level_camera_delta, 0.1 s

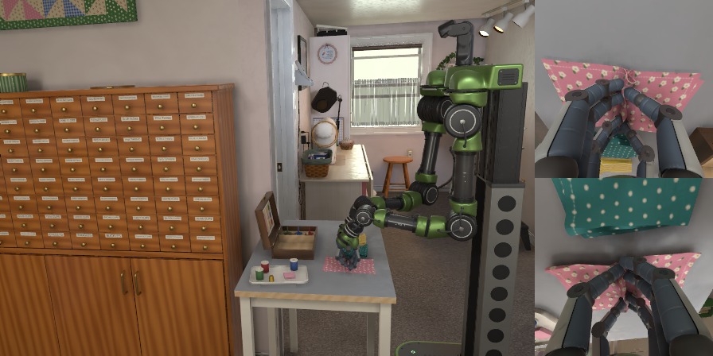R 317 777 1745, 1 100 -9, 98 -3 -21, 0, tips 0 -9 146, 12 3 146, -12 4 147. L 300 778 1671, 5 100 8, -97 3 22, 0, tips 0 8 144, 12 -8 145, -12 -6 147. Base. Camera 1595, -1 23 97, 100 4 0

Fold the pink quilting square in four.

R499497501500500499501t500517492i500489494m500487494 L499495500500500500500t500488494i500508497m500512494 B500500500
